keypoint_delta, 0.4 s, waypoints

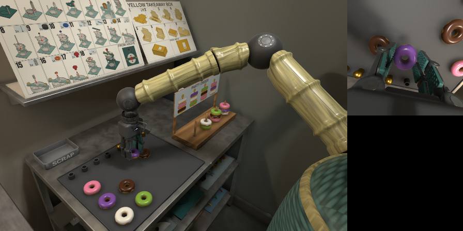R -146 571 706, 0 100 0, -63 0 -78, 49. Base. Camera 647, 2 49 87, 100 -4 0

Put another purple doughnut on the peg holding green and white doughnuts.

R627445555497500496503500503
